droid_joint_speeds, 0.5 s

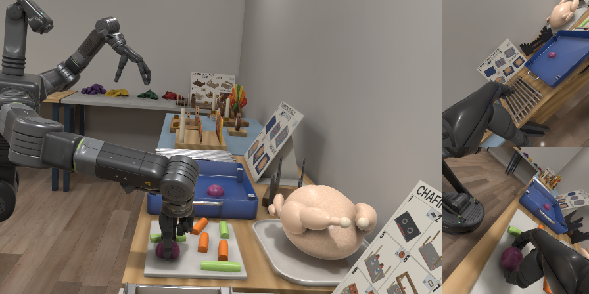R joints 95 83 -100 58 131 -89 -102, 371 -585 890, 0 0 -100, 27 96 -1, 49, tips 15 15 124, 24 80 125, 6 80 125, -10 40 62, -21 40 56. L joints 105 64 -53 107 96 -98 21, 420 290 1184, 0 0 -100, -91 42 0, 96, tips 15 12 123, 21 -106 124, 4 -106 125, -13 -107 122, -28 -104 102. Torso joints 251. Base. Camera 113 -1554 1349, 35 91 -21, 94 -34 8

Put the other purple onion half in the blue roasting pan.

[0.21, 0.11, 0.22, 0.37, -0.17, -0.02, 0.61, 0.64, 0.000, 0.000, 0.000, 0.000, 0.000, 0.000, 0.000, 0.000, 0.000, 0.000, 0.001, -0.008, -0.001, 0.002, -0.007, 0.00, 0.00, 0.00, 0.00, 0.00, 0.00, 0.00, 0.00, 0.000, 0.000, 0.000, 0.000, 0.000, 0.000, 0.000, 0.000, 0.000, 0.000, 0.000, 0.000, 0.000, 0.000, 0.000, 0.000, 0.000, 0.000, 0.000]
